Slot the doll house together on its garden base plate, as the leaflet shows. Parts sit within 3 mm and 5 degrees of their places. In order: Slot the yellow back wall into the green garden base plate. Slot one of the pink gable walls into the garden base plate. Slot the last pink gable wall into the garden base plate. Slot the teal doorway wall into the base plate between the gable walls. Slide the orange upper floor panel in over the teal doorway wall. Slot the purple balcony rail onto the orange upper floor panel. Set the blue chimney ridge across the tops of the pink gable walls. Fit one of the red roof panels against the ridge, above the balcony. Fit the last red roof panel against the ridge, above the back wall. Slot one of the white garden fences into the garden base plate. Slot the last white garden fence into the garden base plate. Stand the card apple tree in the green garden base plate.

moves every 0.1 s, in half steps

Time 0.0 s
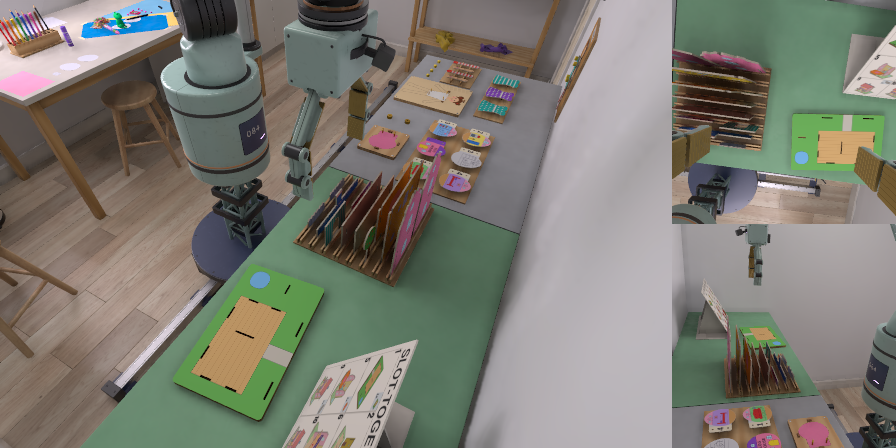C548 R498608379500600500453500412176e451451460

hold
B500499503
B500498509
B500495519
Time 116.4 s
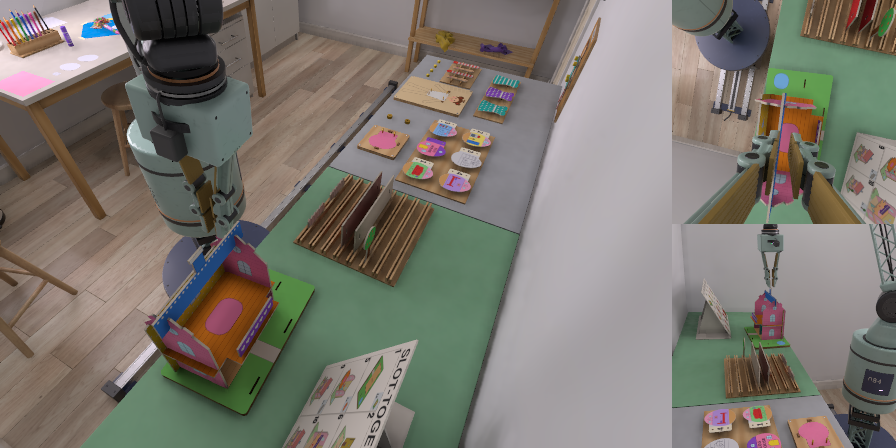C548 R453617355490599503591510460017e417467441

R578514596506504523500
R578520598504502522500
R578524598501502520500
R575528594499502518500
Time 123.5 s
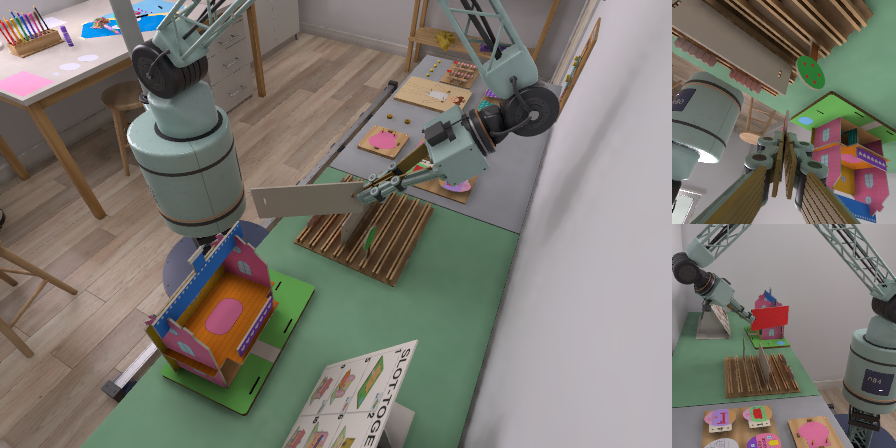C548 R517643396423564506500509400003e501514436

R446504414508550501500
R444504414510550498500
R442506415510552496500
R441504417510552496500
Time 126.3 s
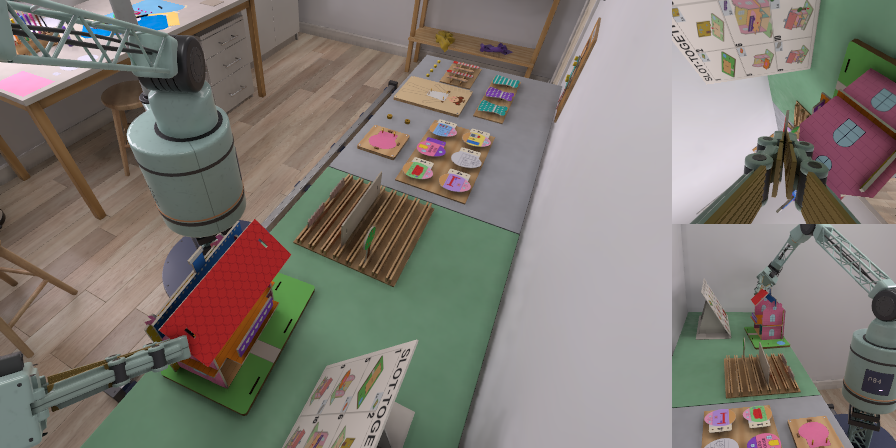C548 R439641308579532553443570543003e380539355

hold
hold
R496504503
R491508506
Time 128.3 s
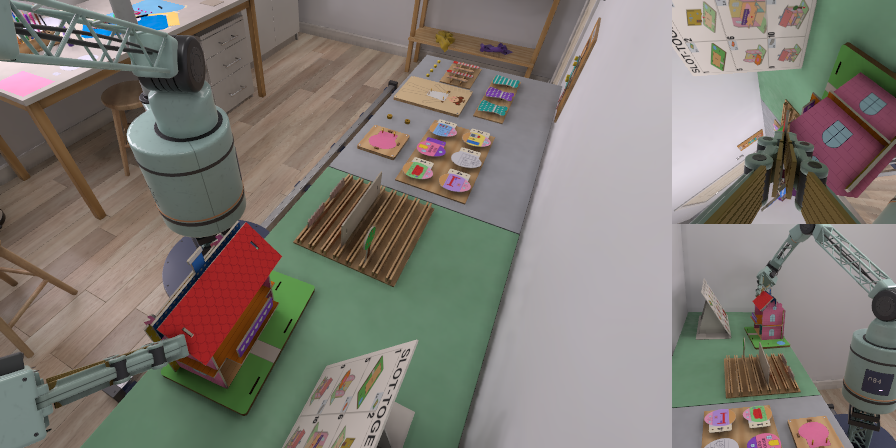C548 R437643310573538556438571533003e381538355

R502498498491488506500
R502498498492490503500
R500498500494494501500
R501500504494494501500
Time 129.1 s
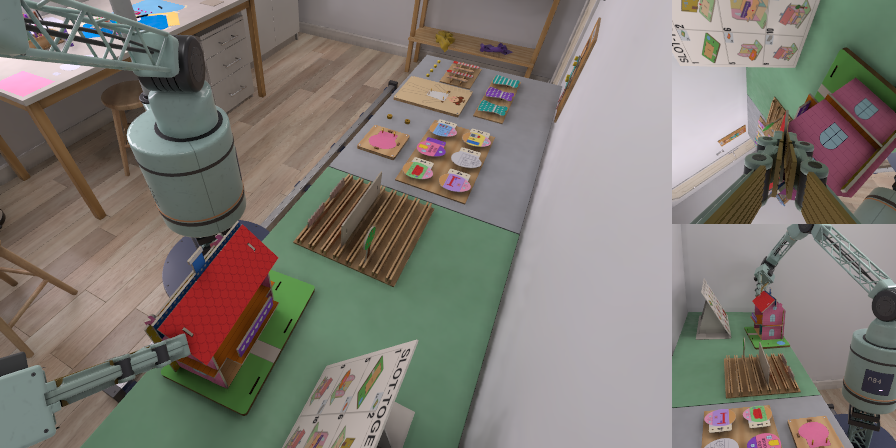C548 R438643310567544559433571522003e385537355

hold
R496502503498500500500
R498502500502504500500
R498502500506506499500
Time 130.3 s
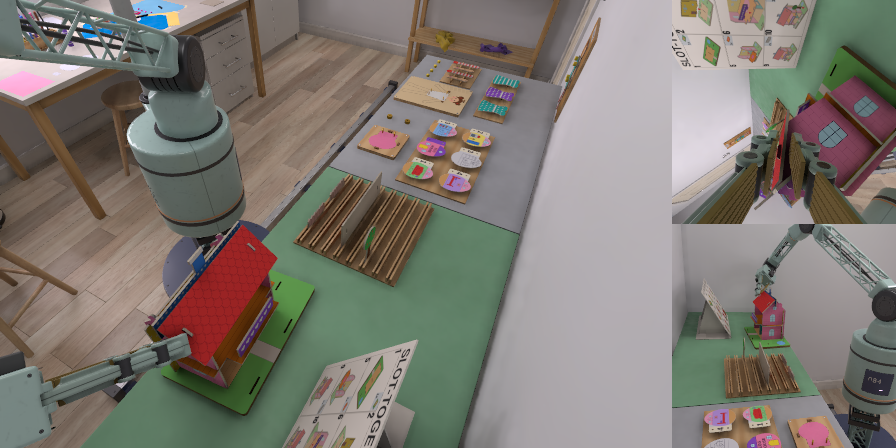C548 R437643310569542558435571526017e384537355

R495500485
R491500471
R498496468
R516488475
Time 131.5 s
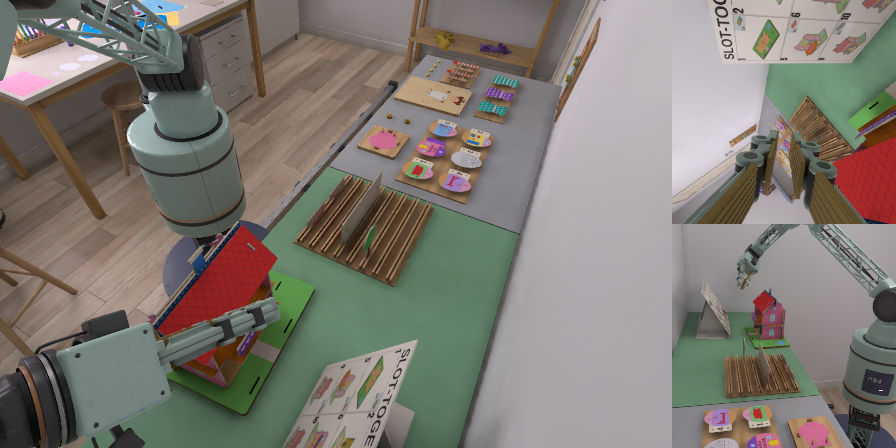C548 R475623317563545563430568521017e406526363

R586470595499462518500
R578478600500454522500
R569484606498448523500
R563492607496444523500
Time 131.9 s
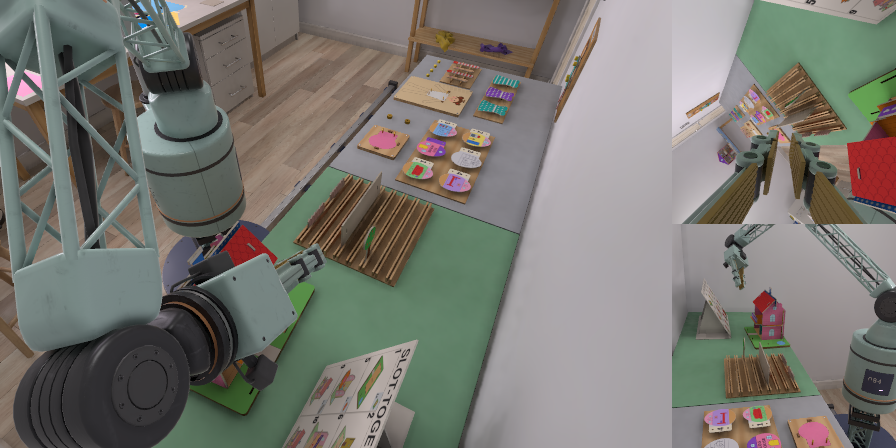C548 R490619338532554578418556495017e428520371

R556498610494442523500
R552502613494444523500
R548508613494446521500
R546512612491446518500
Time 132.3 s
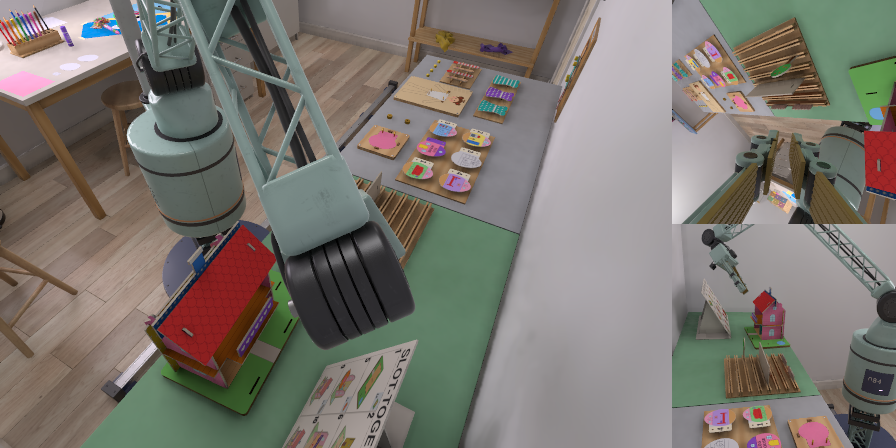C548 R501620361493561579419542460017e452517384

R542516610491446516500
R540518611491448516500
R537522609490450514500
R535524608488452512500
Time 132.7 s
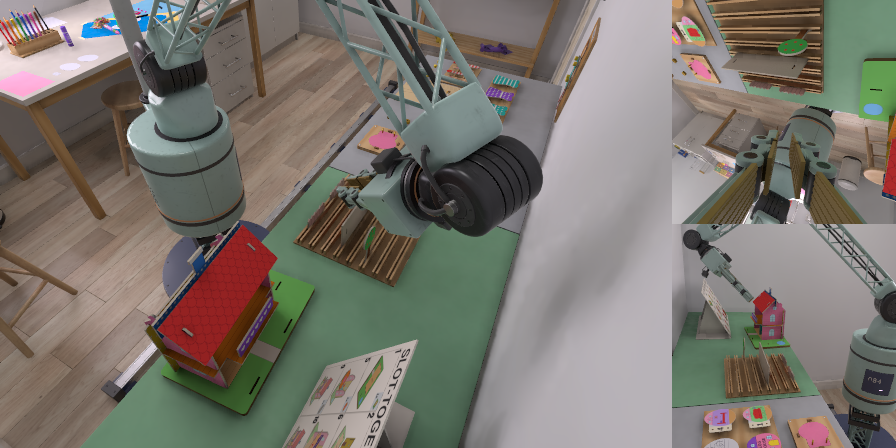C548 R509624383459564566435531430017e472513402

R533526606488452510500
R535528606489452508500
R534530602489452506500
R532534600489454506500
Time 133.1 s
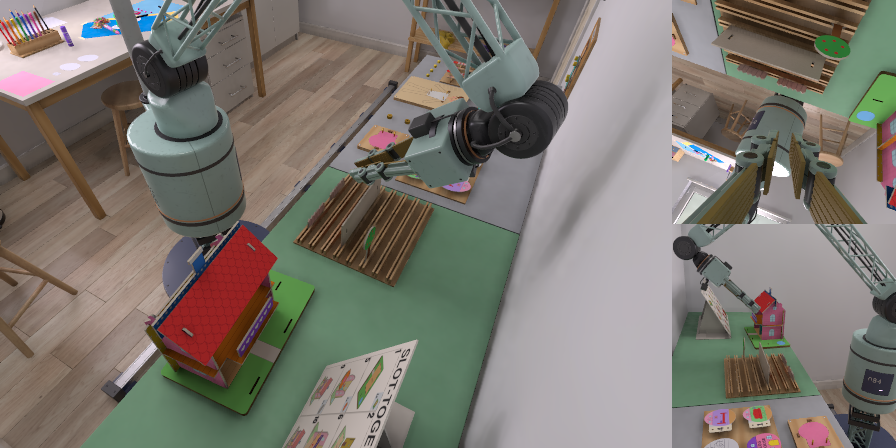C548 R516630405436565542462521410017e488510423

R531534598489454506500
R531538596490454504500
R531538594490454502500
R530540592490452502500
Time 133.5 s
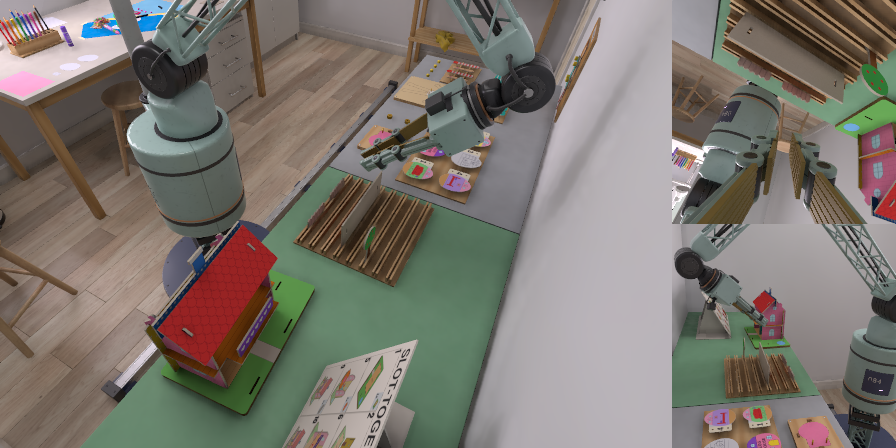C548 R522638425424564513493513401017e501509446

R532542592490452502500
R532546590492452501500
R531548586492450499500
R531550584492448499500
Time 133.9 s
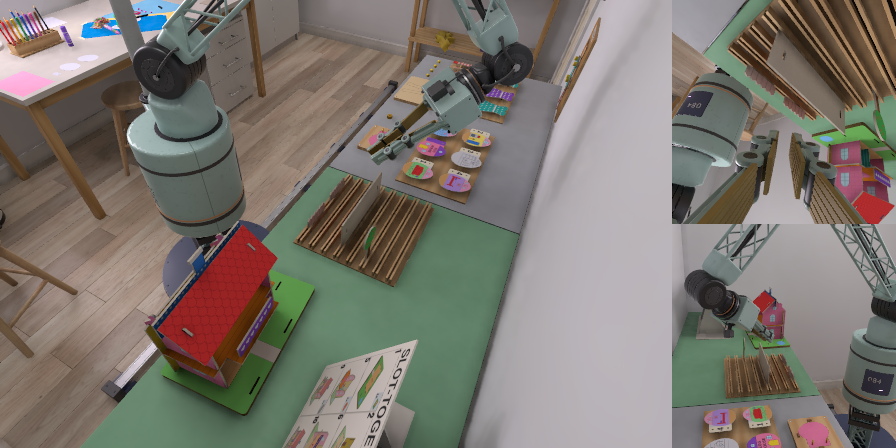C548 R529648443424562481529507405017e511511471

R533550582493444497500
R534552577493442497500
R534556575493440497500
R535562573495438497500
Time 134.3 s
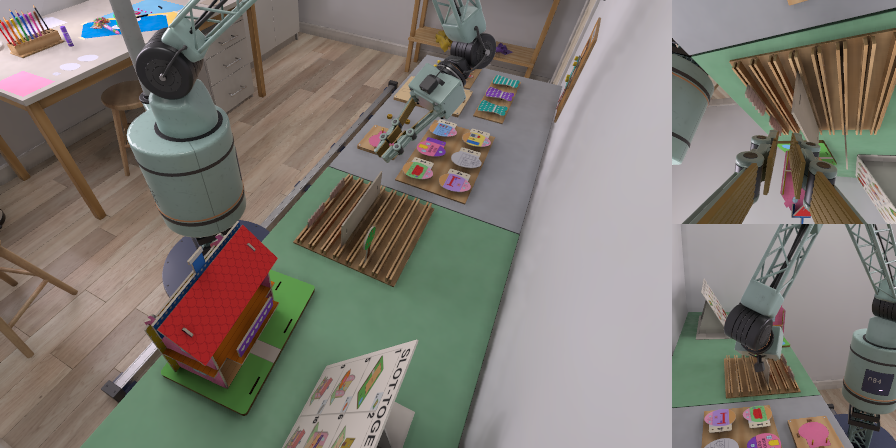C548 R536660459439559448566502425017e516514497

R531562562497442496500
R527558548497448496500
R517550526500464498500
R503536506502480498500
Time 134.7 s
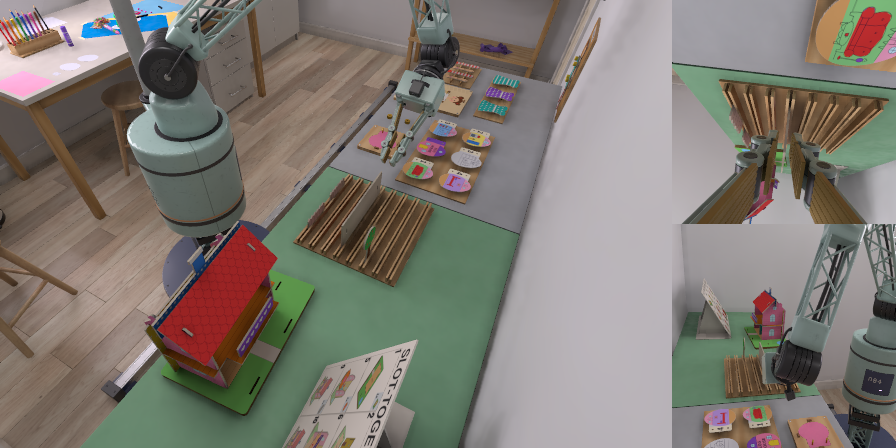C548 R540671468459557429587501450017e519519517

R499522492504492497500
R497512492504496497500
hold
R500502498
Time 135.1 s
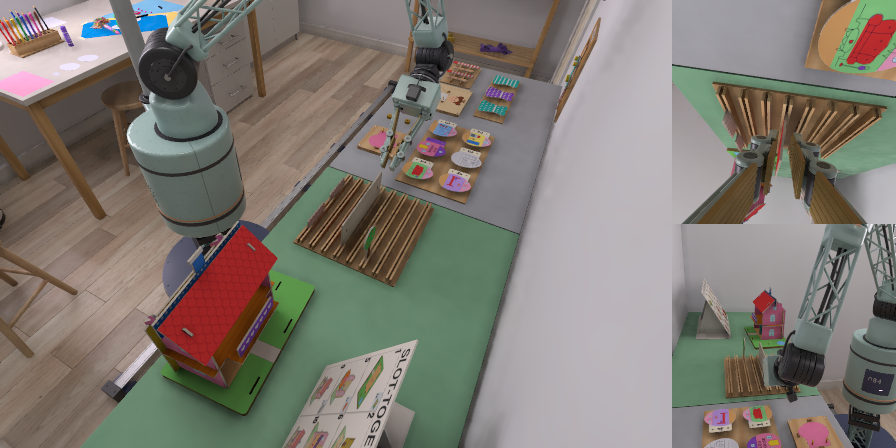C548 R540673466461558429588500453017e519519518

hold
hold
hold
R494508491
R488520478
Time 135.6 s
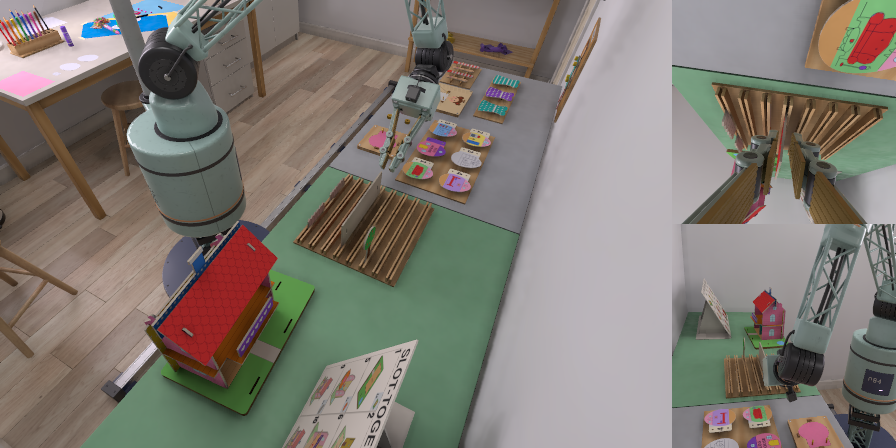C548 R539675465461559429588500452017e519519517

R480530465
R477532461
R482528465
R485522474
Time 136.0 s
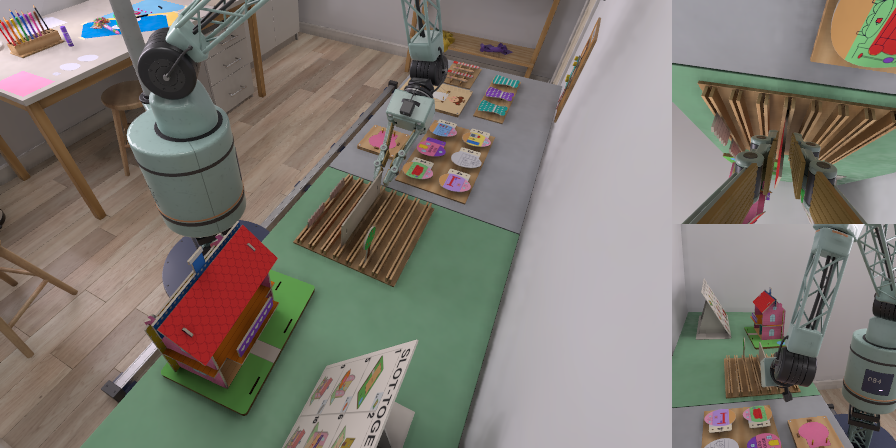C548 R535681458461559429588500452017e522522513

R491512485
hold
hold
R500500500500500500483
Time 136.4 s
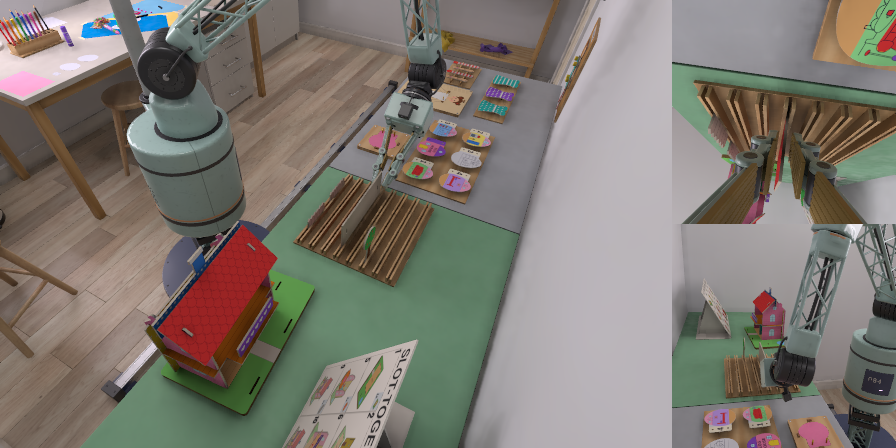C548 R534682457461559429588500452017e522523511

R500500500
hold
hold
hold
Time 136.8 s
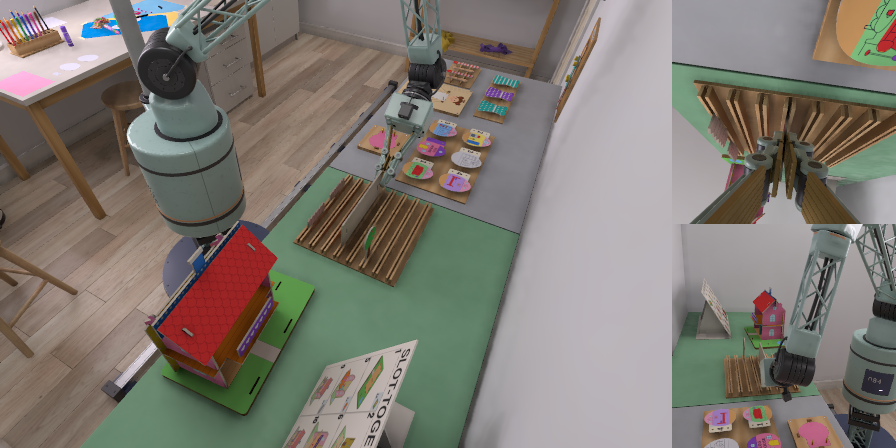C548 R534682457461559429588500452003e522523511

hold
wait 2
R500480500
R500458500
R498438500
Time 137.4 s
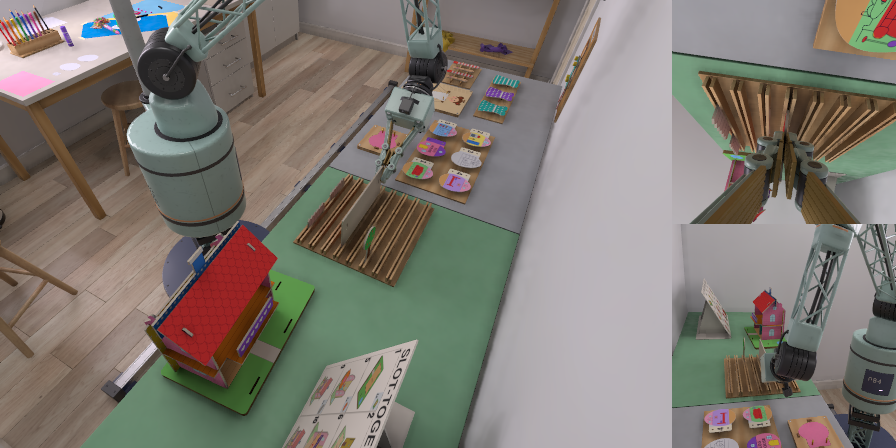C548 R534676457462559429588500453003e520520511

R491432497
R466426490
R438426480499500508500
R410430471501500518500
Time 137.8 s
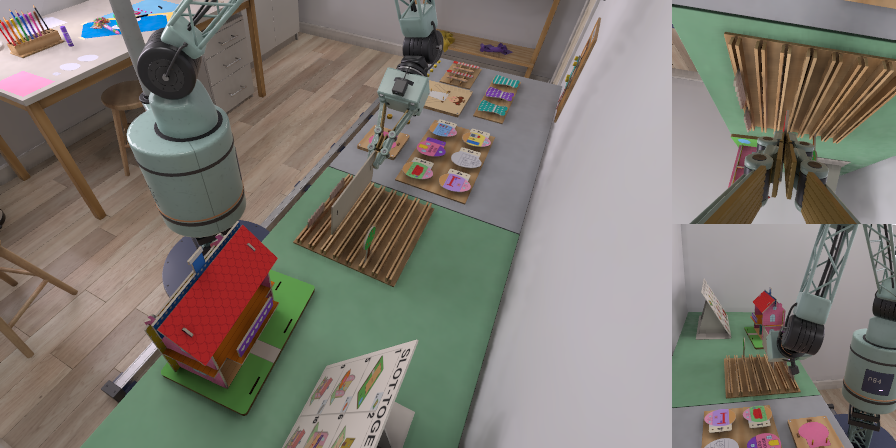C548 R525661454461559429589502454003e509506509

R396436465503502530500
R387442459505506538500
R386448453507506541500
R387454447510506543500
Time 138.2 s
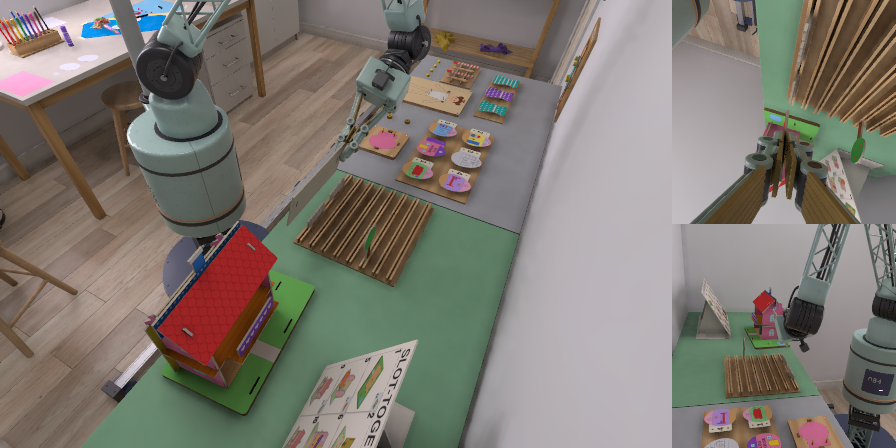C548 R502650445448553433585526454003e500497501

R388456440510506545500
R395458431512508547500
R399462424514508546500
R408466415514510544500
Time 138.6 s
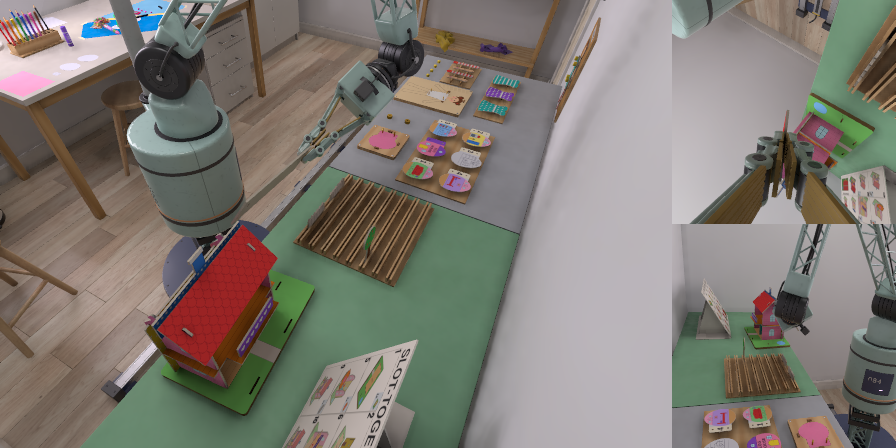C548 R481641431430542441571555455003e498495487

R414470405513508540500
R421476396509506531500
R422480392505502519500
R424486389
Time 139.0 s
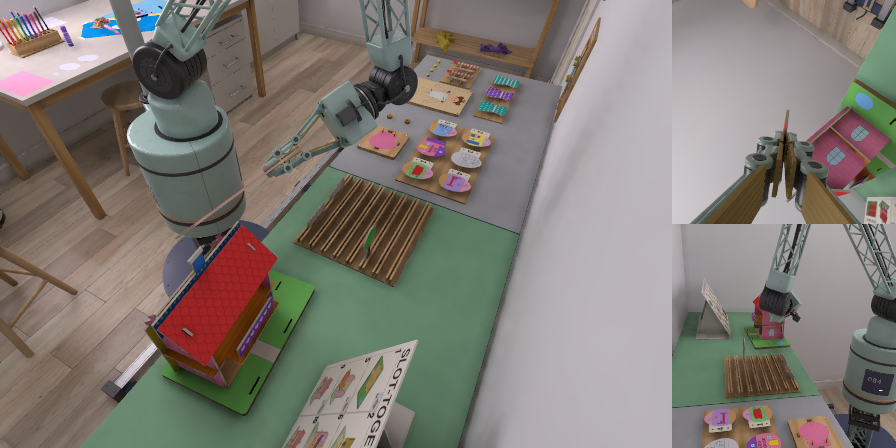C548 R464636409421533449557570457003e496497466

R426492389
R428498389
R432504392
R443512406
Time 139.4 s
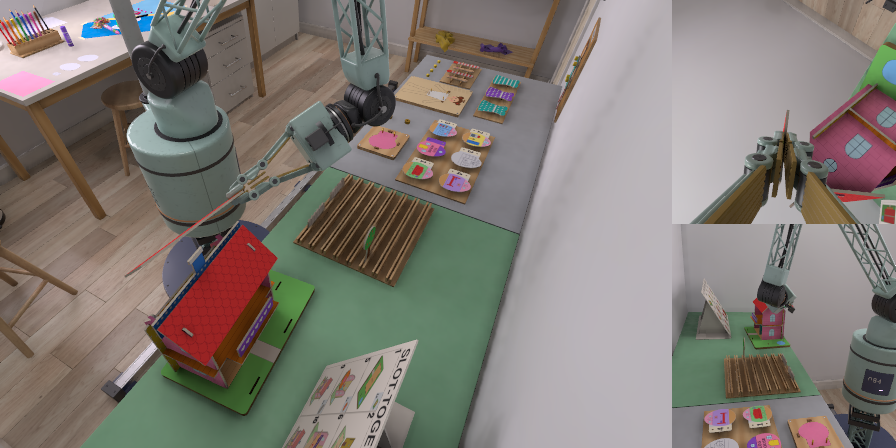C548 R449636387421533448557570457003e487495449

R458518424
R483522450
R503522471
R510516488
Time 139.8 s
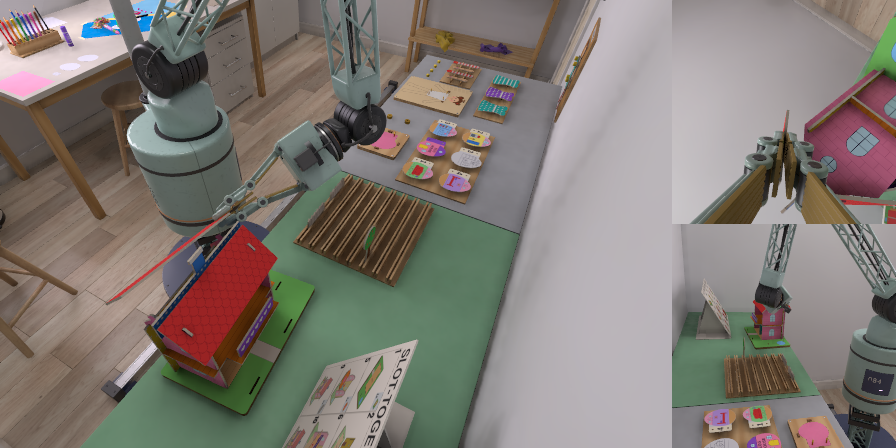C548 R446640378421532447557570457003e486499439

R507510495
R504504497
R502502498
hold
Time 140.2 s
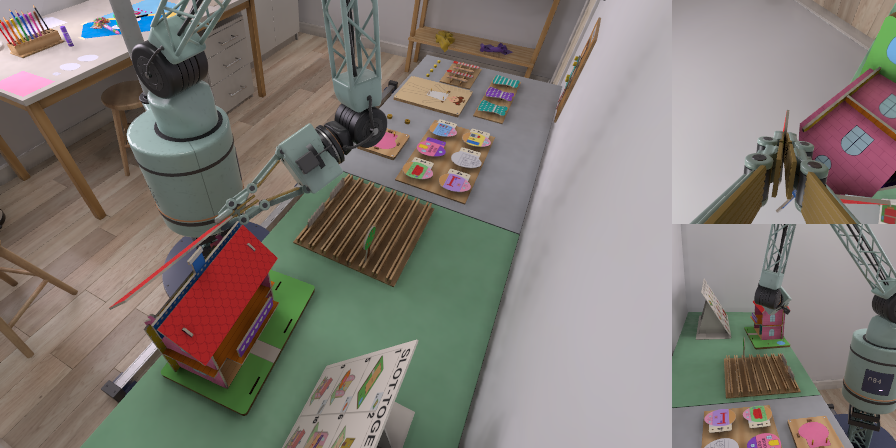C548 R447641377422532447558569457003e487500438

hold
hold
R506504497500500502500
R509508494
R509510494498500502500
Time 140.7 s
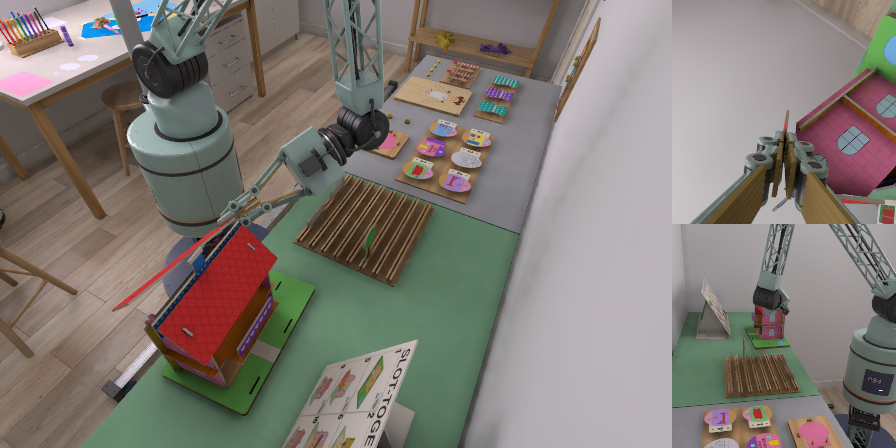C548 R448642376421531447557570457003e488501437

R505508495
R503504495
R501502496
R499500494
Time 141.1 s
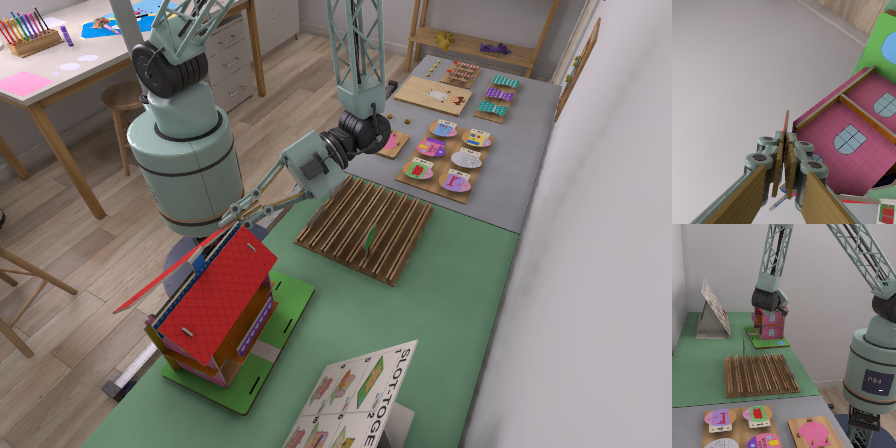C548 R449643375421531447557570457003e489503436

R499500494
R499502496502498500500
R500502500504494497500
R500502502508490497500
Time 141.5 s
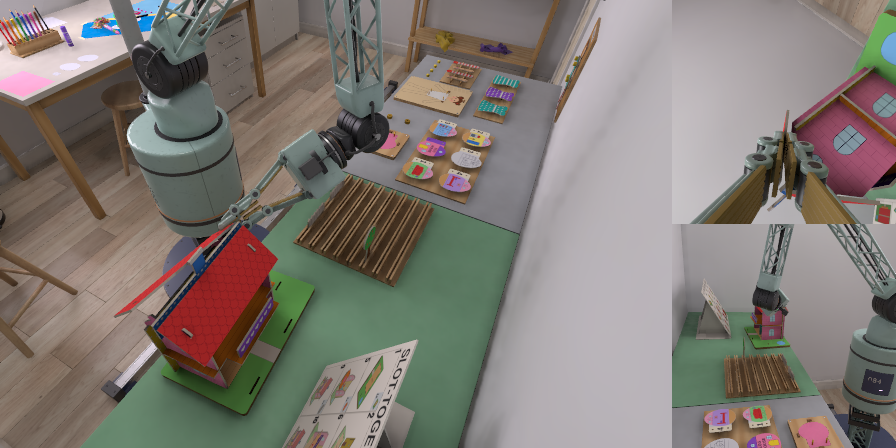C548 R448643375423532445558570459003e488502437

R501500504510488496500
R502500502508494497500
hold
hold
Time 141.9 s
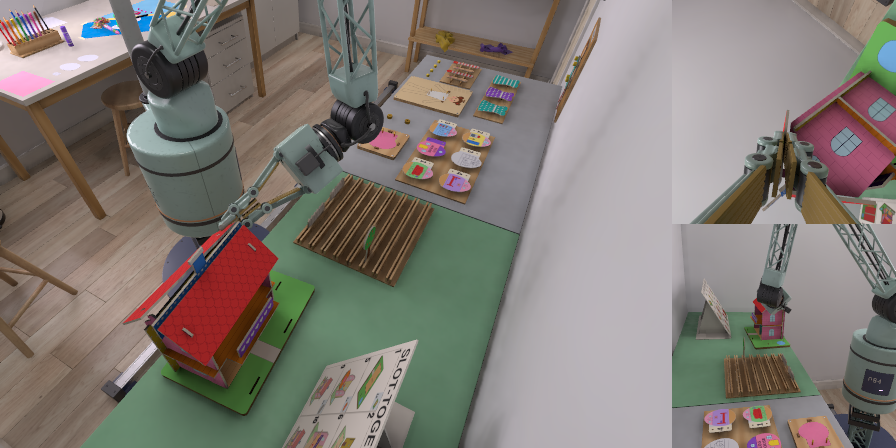C548 R449643375426537444561571465003e485498439

hold
R498500502504494499500
R499498504508488497500
R499496504509488494500
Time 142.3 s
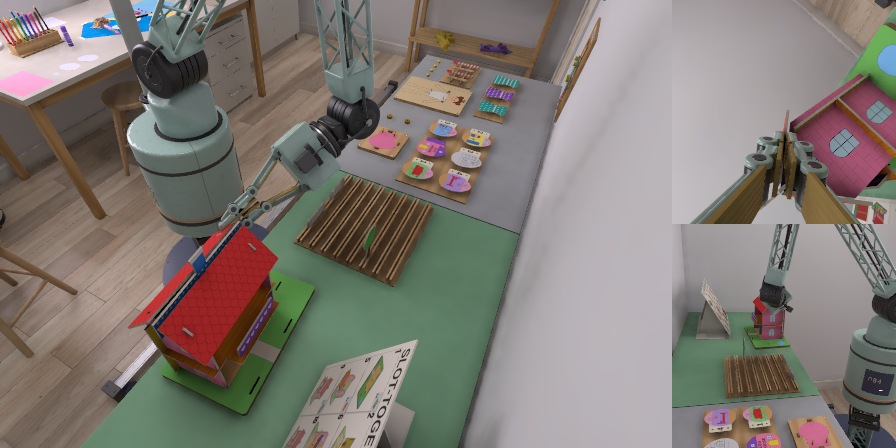C548 R448643376429539441564571470003e484497440

R498496502507492495500
R500500498508494497500
R499500496508494499500
R500500498508494499500
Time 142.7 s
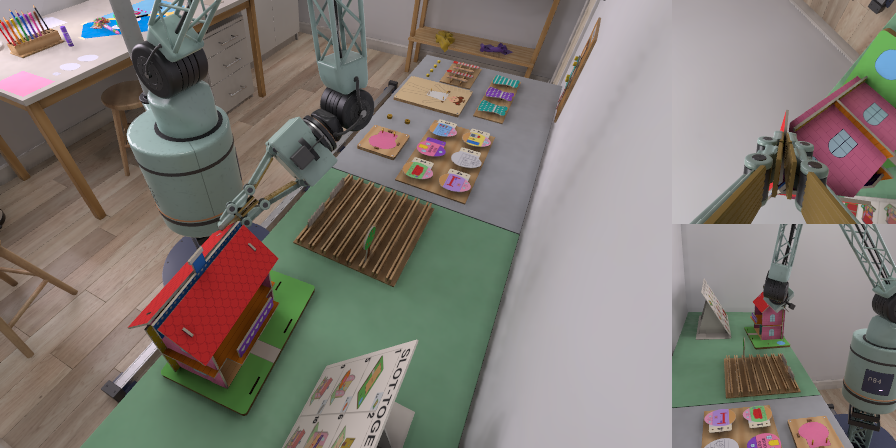C548 R448643376432543441566571476003e480493442

R500500500506494497500
R502502502504494497500
R504504499504496497500
hold
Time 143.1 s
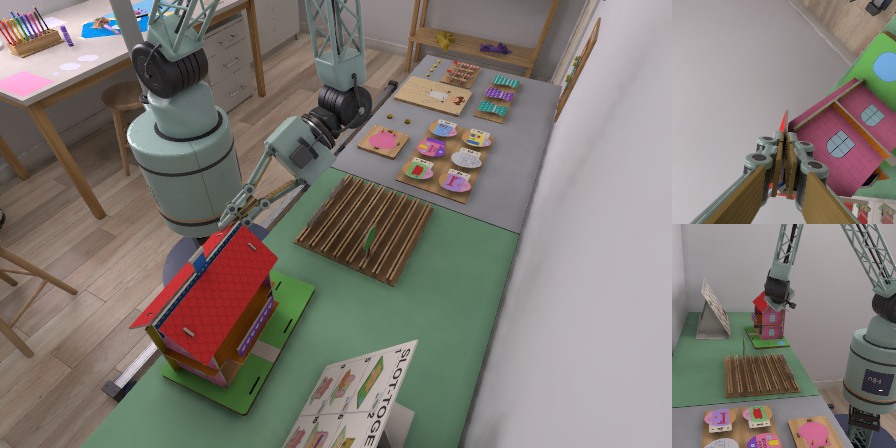C548 R448643376433544440567571478003e478492443

R502502498502500500500
R502502500498502500500
R502502500494504503500
R502502500
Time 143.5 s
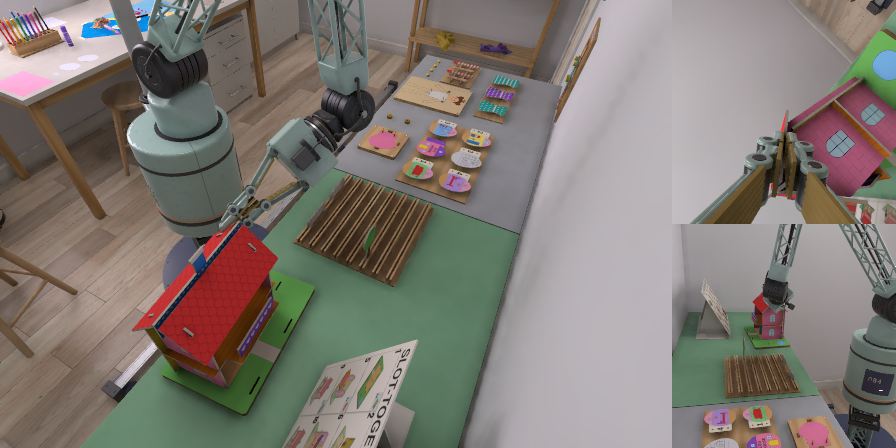C548 R449643376431543441566571475003e480493442

hold
R500500500500500500500
hold
R500500500500500500511
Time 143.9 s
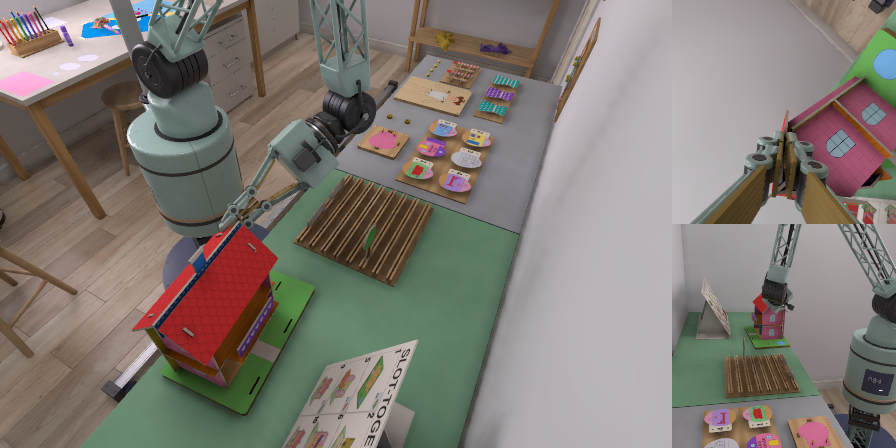C548 R449644375431542441565571474003e481494441

hold
hold
hold
hold
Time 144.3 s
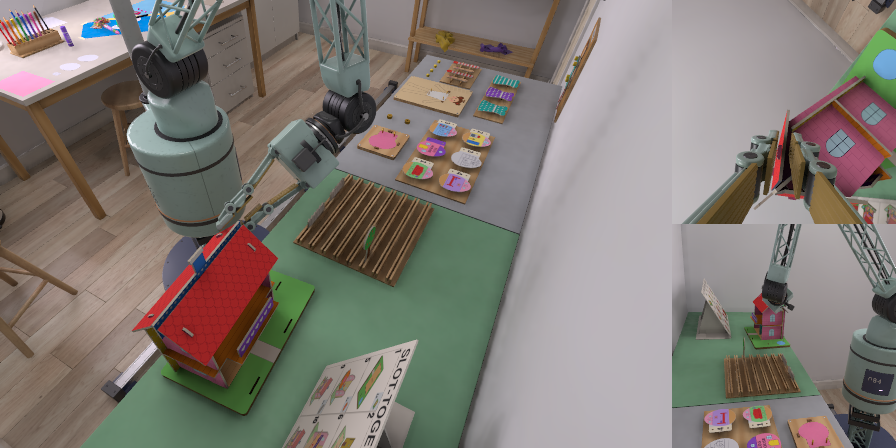C548 R449644375431542441565571474017e481494441

hold
R503500504
R509500519
R517498538
R523494551504502497500
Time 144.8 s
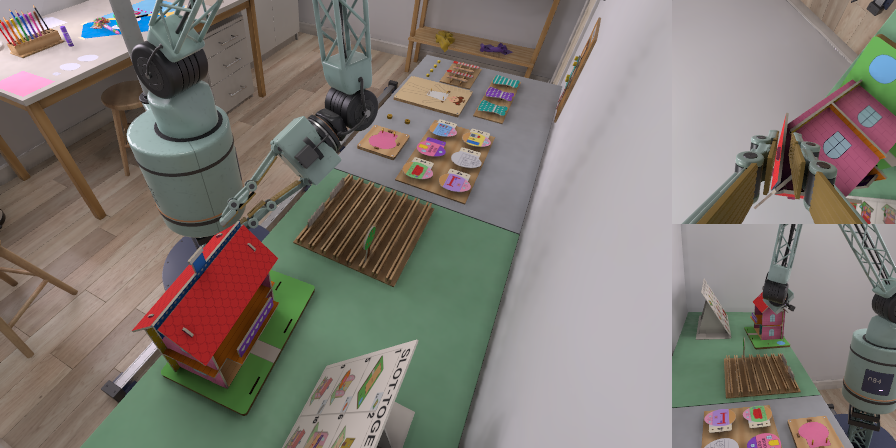C548 R451643379431542441566571474017e482494444

R525488548507506495500
R520478531516512489500
R516470509526518483540
R510458488534524474540
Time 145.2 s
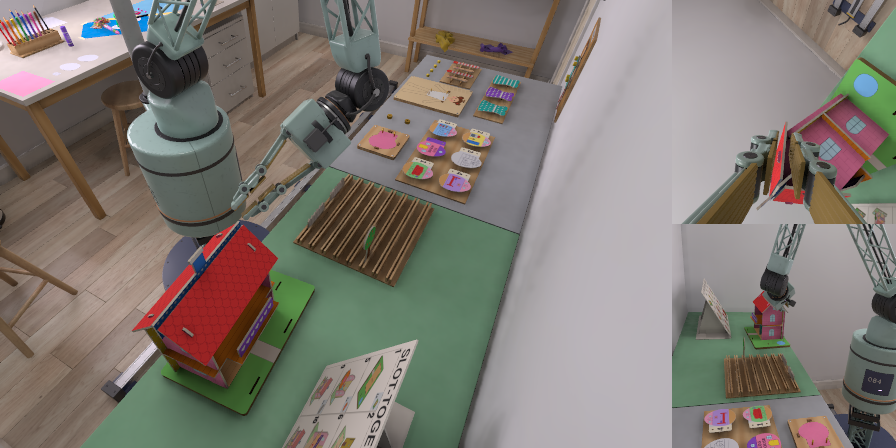C548 R455639386431552450569569477017e474486450

R514454473540528464540
R509454460537528459540
R506460450531524456540
R503464445525522457538
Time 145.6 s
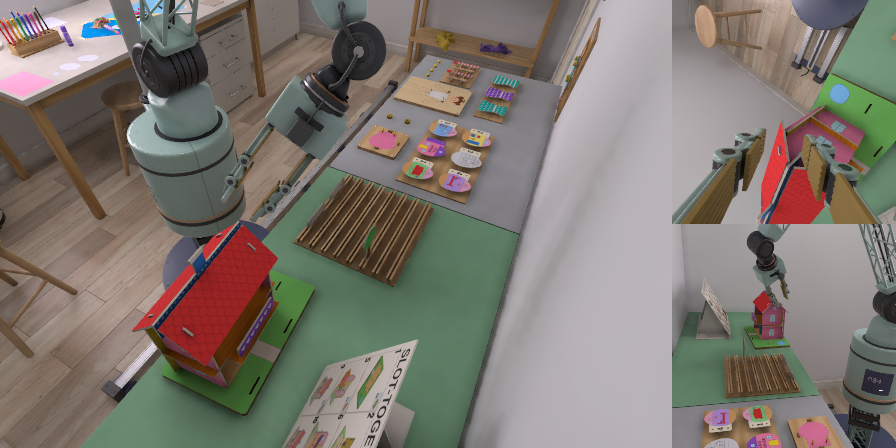C548 R457630379442578479581555479059e448474447

R493472438519520460500
R488484431513518461500
R481492428510516462500
R475498427506516462500
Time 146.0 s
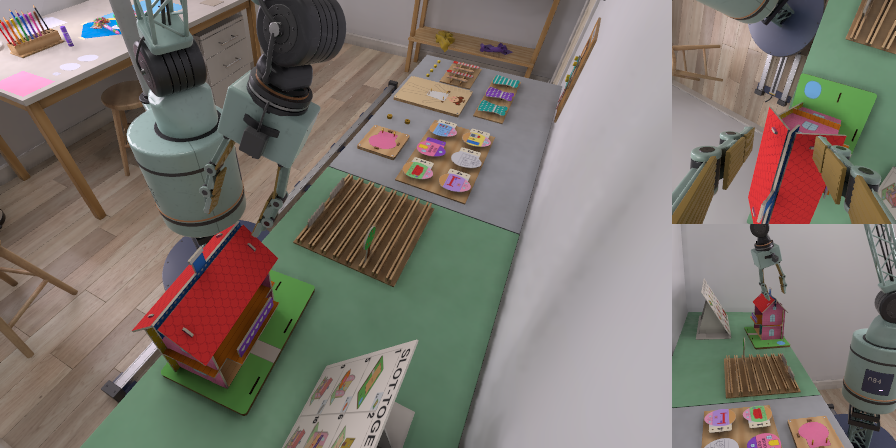C548 R455626366464593497590534473082e432471441

R468508424502514463500
R462514423500514464500
R456524422498512466500
R454534425496510468500
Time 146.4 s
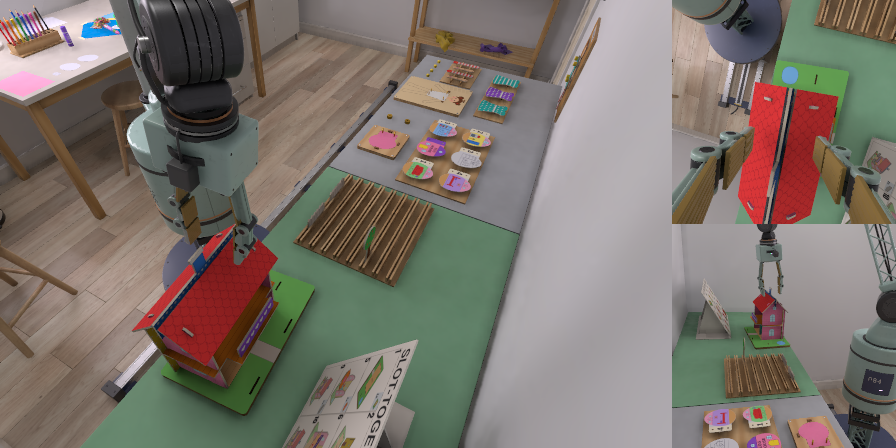C548 R448629350489599502592511464082e420471433

R466542447496506478500
R481540473494502489494
R495530493
R498516500496500501490
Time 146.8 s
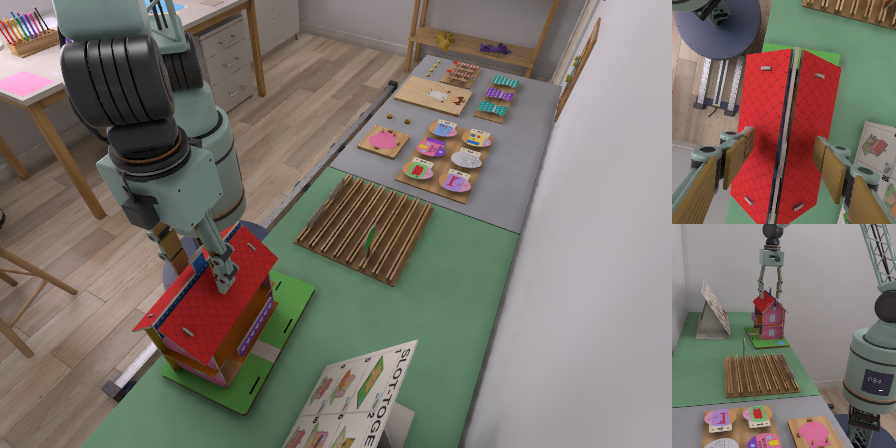C548 R443636342500600501592500461077e415474426

R500506502
R500506502498500500496
R500504502
R500504502500500500495
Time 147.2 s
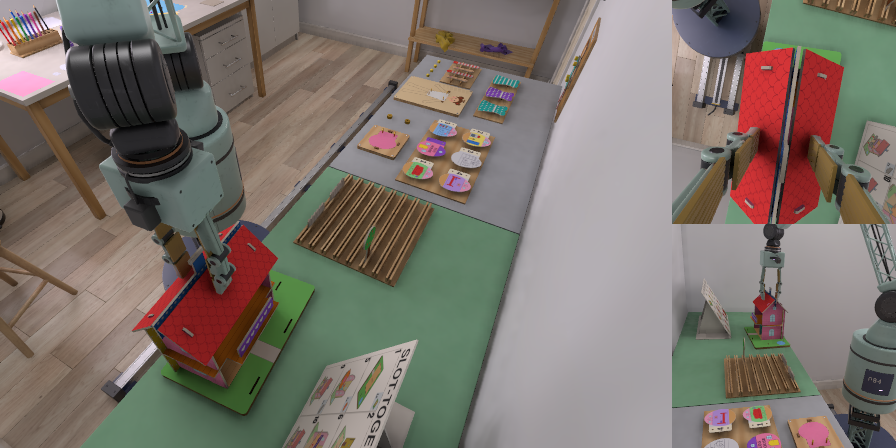C548 R443637343500600500592500461068e415474426

R502504500
R500506500500500500495
R500508500
R500510500
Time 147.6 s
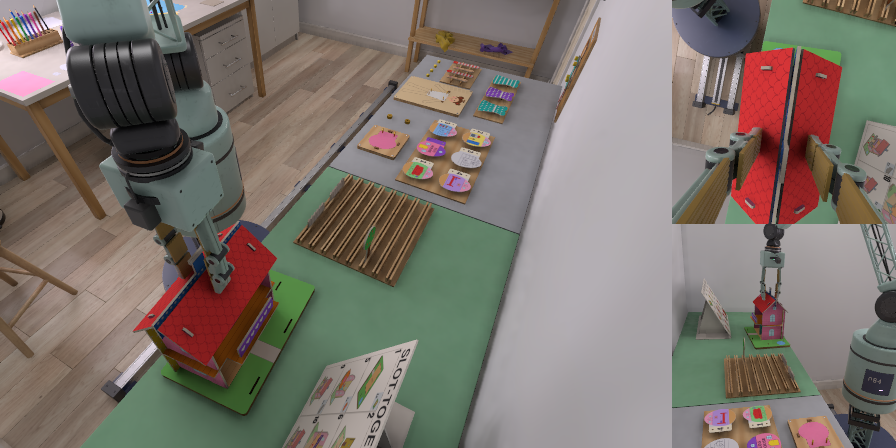C548 R443637343500600500592500461062e415474426

hold
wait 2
R500500500
hold
hold
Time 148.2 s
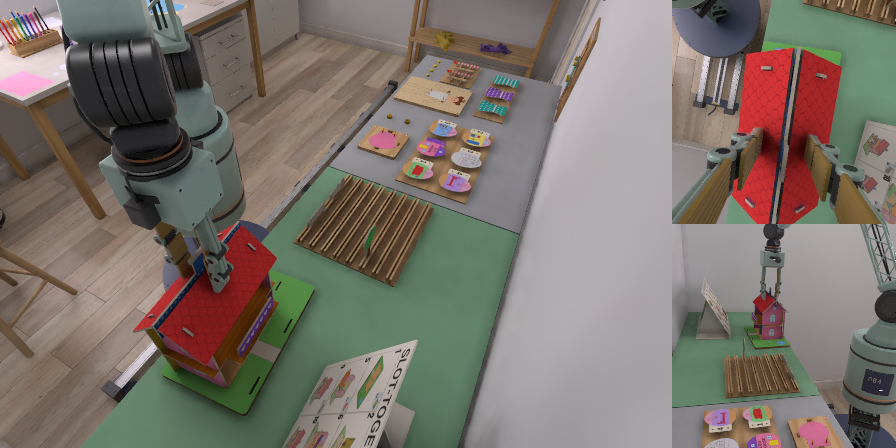C548 R443637343500600500592500461059e415473426

hold
R500500500
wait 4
R500500500500500500523
hold
hold
hold
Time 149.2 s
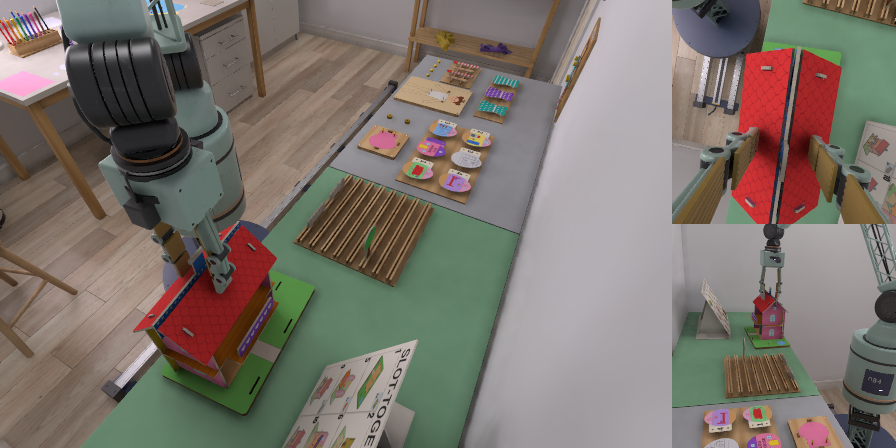C548 R443637343500600500592500461076e415473426

hold
hold
R502494500
R502484502500500502500
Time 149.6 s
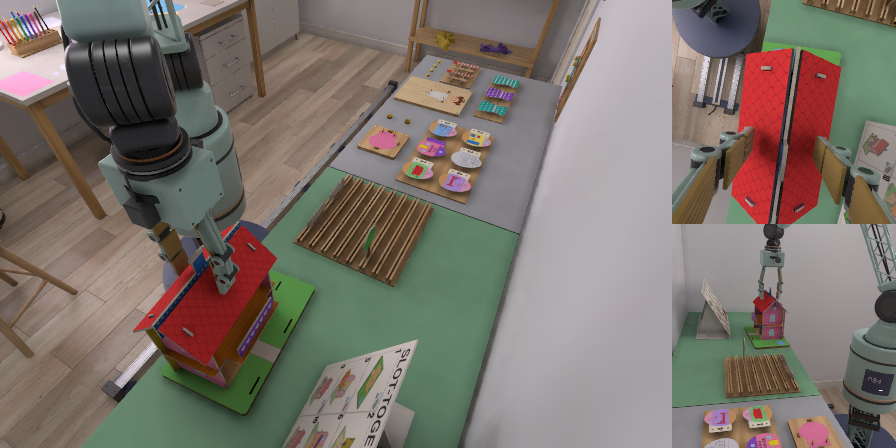C548 R443636343500600500592500461082e415473426

R511470516499502506500
R528460542496506511500
R542462566493508517500
R549476583491508520500
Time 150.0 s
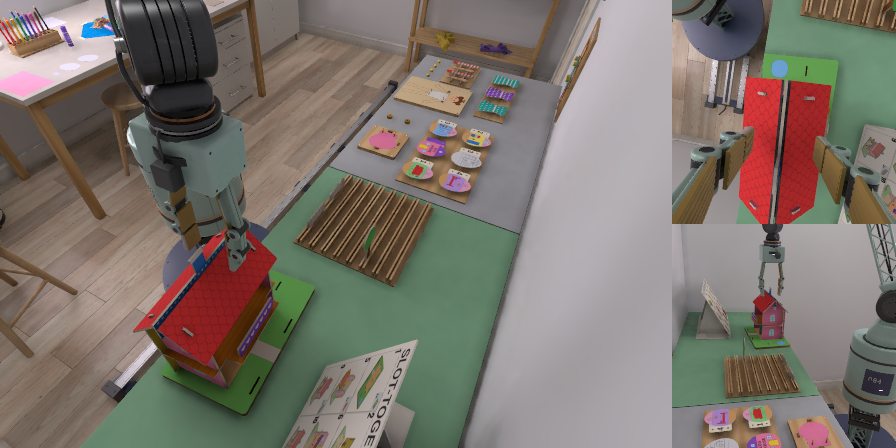C548 R449629352491600496590506457082e418470436

R550494591491506520460
R550510599491506518460
R550520601491504516460
R550532599490504514460
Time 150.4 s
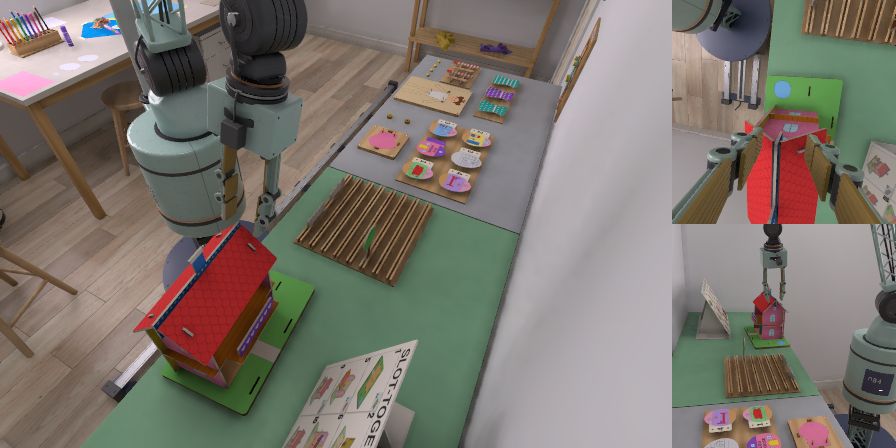C548 R460631372478597488587514453052e426467449

R547540597492502512460
R547548593492502510468
R544550590491502508500
R542552590491502506500
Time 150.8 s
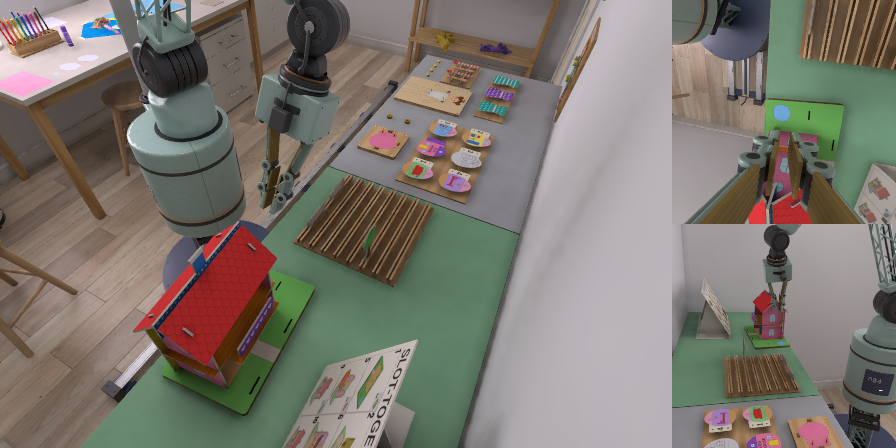C548 R469640392470593479585516450013e438468455

R540554586491500506500
R539558585489500506500
R540560580489500504500
R538560579486498502500
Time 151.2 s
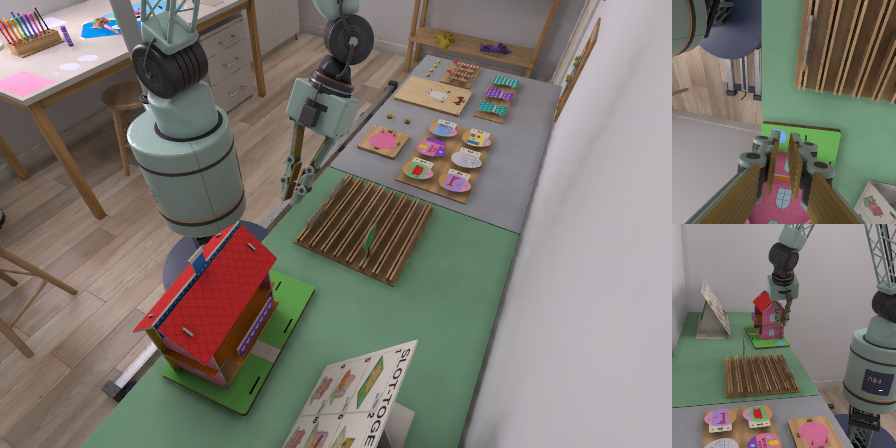C548 R478652409466588468585514449013e454473461

R537560575484498503500
R539560570482496501500
R536560567482496501500
R533558561479494498500
